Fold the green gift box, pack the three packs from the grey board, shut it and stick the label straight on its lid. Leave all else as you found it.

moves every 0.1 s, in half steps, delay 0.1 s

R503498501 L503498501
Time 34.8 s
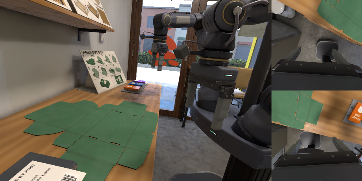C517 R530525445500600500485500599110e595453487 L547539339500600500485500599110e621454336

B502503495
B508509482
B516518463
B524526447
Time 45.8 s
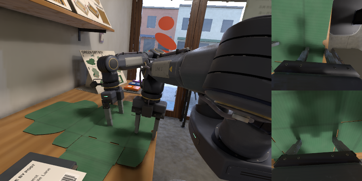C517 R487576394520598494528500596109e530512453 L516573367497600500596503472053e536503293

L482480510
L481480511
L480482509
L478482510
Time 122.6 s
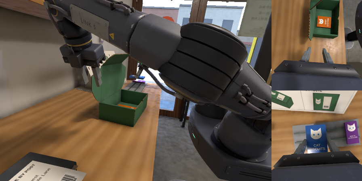C517 R508553524465593509523500597069e601471503 L469532369512590542596500471040e526504306

R510486385
R510486385500502500500
R509486388500502500500
R510488385500502500500
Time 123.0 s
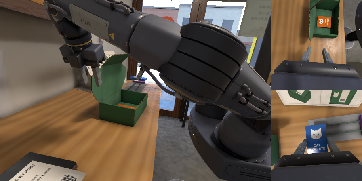C517 R510551500465593509525500597069e602464495 L469532369512590542596500471040e526504306

R511488387499502498500
R510486385499504498500
R506488387e475498491
R497490387498502501500e460506497
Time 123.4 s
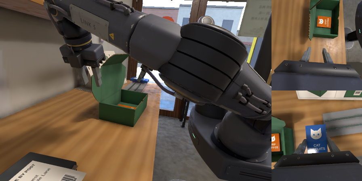C517 R512549477466593510528500596069e600460488 L469532369512590542596500471040e526504306

R487494390e442512498
R476498390e424518494
R468500392e411522488
R463502392e405524477
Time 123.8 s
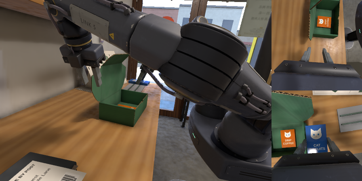C517 R509548454466593510529500596069e590462487 L469532369512590542596500472040e526504306

R461502392e403526465
R462506393e406528454
R463512395e408532446
R463522397e413534438
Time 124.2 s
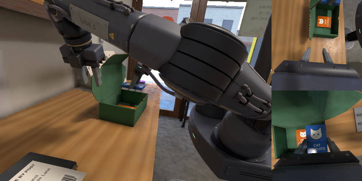C517 R500549429466593510529500596069e566468478 L468532369512590542596500472040e526504306

R472522417e433528445
R488510458e467516470
R500500491
hold
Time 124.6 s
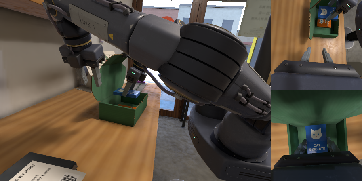C517 R495552415466593511529500596069e557472470 L468532368512590543596500472040e526504306

R502498504
hold
hold
R502498504
R501498506
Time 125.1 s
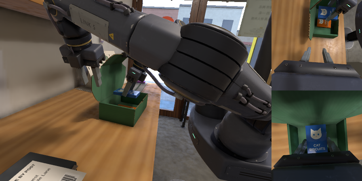C517 R495552416465593510528500596069e558472471 L469532369512590543596500472040e526504306

hold
hold
hold
R502530499
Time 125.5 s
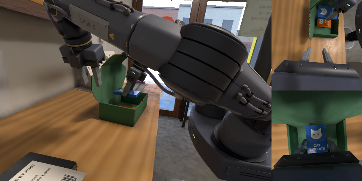C517 R495552416465593510528500596069e558472471 L469532369512590543596500472040e526504306

R500560500
R499578503
R499572503
R501556502
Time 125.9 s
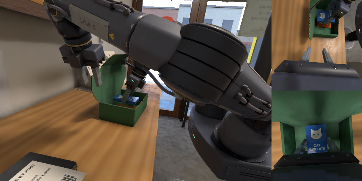C517 R495562416466593510529500596069e554475470 L468532369512590543596500472040e526504306

R502532499e481518499
R503514501
R503506501
hold
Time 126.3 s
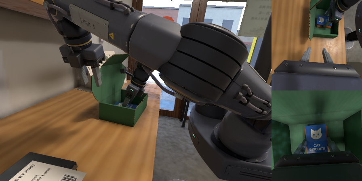C517 R495571416465593510528500596069e550478469 L469532369512590543596500471040e526504306

hold
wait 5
R502498499500500500517
hold
R503500501
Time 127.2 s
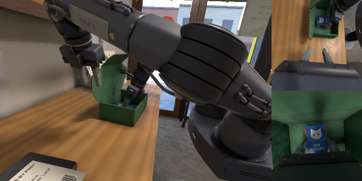C517 R494571416466593510528500596069e550479469 L469532369512590543596500472040e526504306

hold
hold
hold
R503474501
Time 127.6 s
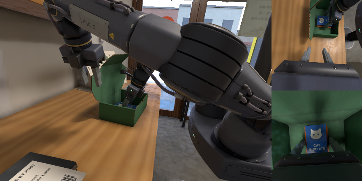C517 R495571416466593510528500596086e550479469 L469532369512590543596500471040e526504306

R503428501
R507400508
R513404520e547466522
R522424545e554470536
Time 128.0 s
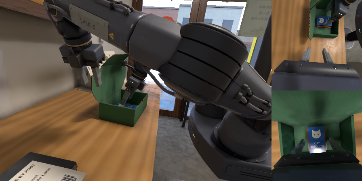C517 R495557417465593510528500596086e558472472 L469532369512590543596500471040e526504306

R532452571e565472547
R540474592e576472551
R543486602e583474550
R542492609e590476546
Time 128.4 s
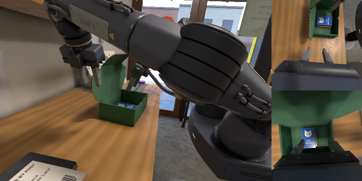C517 R501549429465593510528500596086e569467479 L469532369512590543596500471040e526504306

R542496609e590478535 L503498501
R539498608e589480524
R536498610e585482513
R530500612e573486508
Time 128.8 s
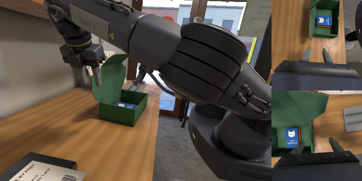C517 R509548452465593510528501596086e588462487 L469532369512590543596500471040e526504306

R520506615502498499500
R512510612
R506512618500496500500
R502510615501496502500
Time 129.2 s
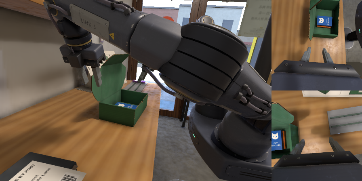C517 R513549478466593510527500596086e602460489 L469532369512590543596500471040e526504306

R502510615501496502500
R503510613500496500500
R504512614500496500500e505526538
R504512614e504532544
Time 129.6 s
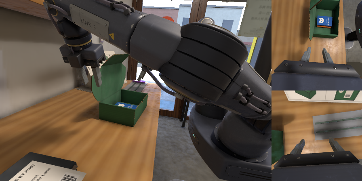C517 R513552502465593508524501597086e604463495 L469532369512590543596500472040e526504306

R504512614503496501500
R503510613
R504510614500496500500
R504510614500496500500
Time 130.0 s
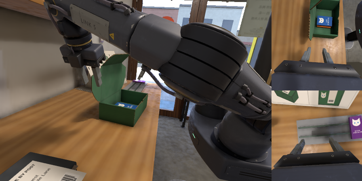C517 R513554522465593508522500598086e604469501 L469532369512590542596500472040e526504306

R504512614
R503512613503496501500e489558550
R503512613e487564551
R503510613500496500500
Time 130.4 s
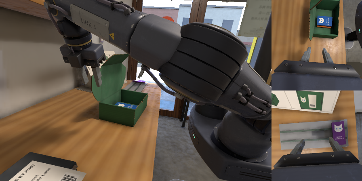C517 R513556546465593507519500598086e603479511 L469532369512590542596500472040e526504306

R503510613
R503508588500498500500
R502504545
R500496509503500501500
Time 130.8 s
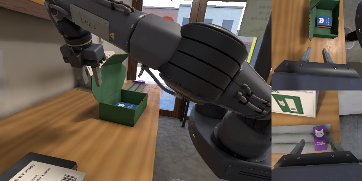C517 R514559568465594505516501599086e597493520 L469532369512590542596500472040e526504306

hold
hold
hold
hold
R501498497
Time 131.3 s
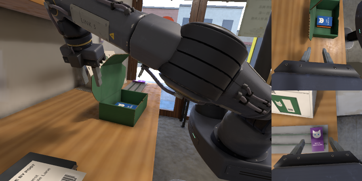C517 R514559570465593506516500599086e597493520 L469532369512590542596500471040e526504306

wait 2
R503498496
hold
R502504499500500500496
R500532500
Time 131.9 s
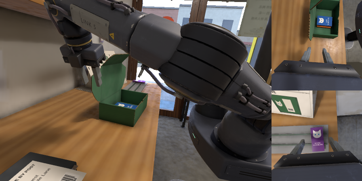C517 R514559569465593506516500599086e597493520 L469532369512590542596500471040e526504306

R500560500
R502558499
R502536499
R501518497
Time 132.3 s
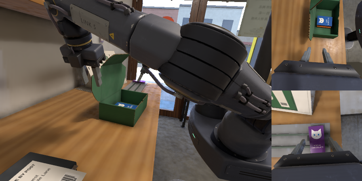C517 R513569570465593506516500599082e596497521 L469532369512590542596500471040e526504306

R501510497
R502502499
hold
hold
R501498497500500500469
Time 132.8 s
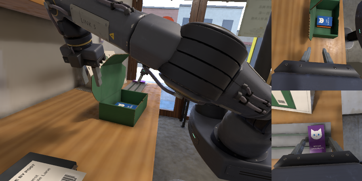C517 R513572570465593506516500599082e596498522 L469532369512590542596500471040e526504306

hold
hold
hold
hold
hold
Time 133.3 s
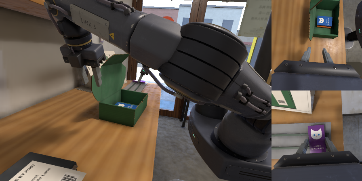C517 R513572570465593506516500599056e596498522 L469532369512590542596500471040e526504306

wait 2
R502490499501500502493
R502476499
R502450495
R502424487
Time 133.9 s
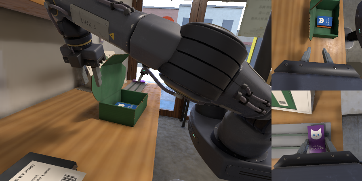C517 R513570570464593506516500599056e597497522 L469532369512590542596500471040e526504306

R501420470e510460481
R500438443500502500500e519454476
R500462418499504498504
R501478399
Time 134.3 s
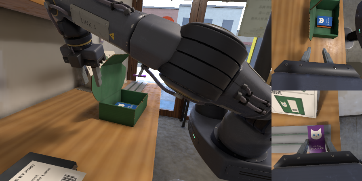C517 R513556564464593506517500599055e599488517 L469532369512590542596500471040e526504306

R501488390498502501500
R501490390498504501500
R500490388
R500488388500504500500
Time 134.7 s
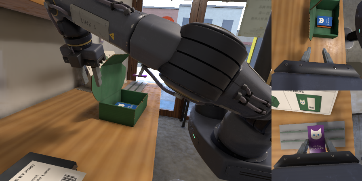C517 R513553543465593507520500598056e603476509 L469532369512590542596500471040e526504306

R501490390e507460459
R502490387500504500500e504466461
R501490390
R500488388500502500500
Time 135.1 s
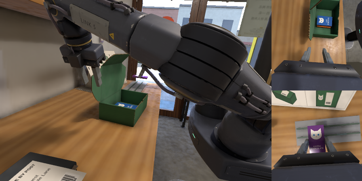C517 R513551517465593509523500597056e605465497 L469532369512590542596500471040e526504306

R499488391498504501500
R501490390
R501492394500504500500
R502490392
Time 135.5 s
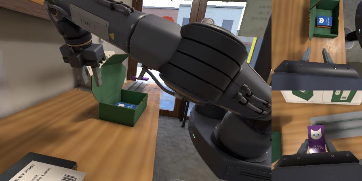C517 R513550497465593509525500597056e605461492 L469532369512590542596500471040e526504306

R500490388500502500500
R500490388497504499500e473500497
R494492389
R488494395500502500500
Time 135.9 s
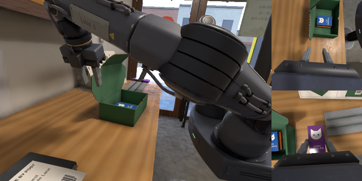C517 R512548471465593510528500596056e599460488 L469532369512590542596500472040e526504306

R481498392
R472498392
R466500398498500501500
R464502399e409526480
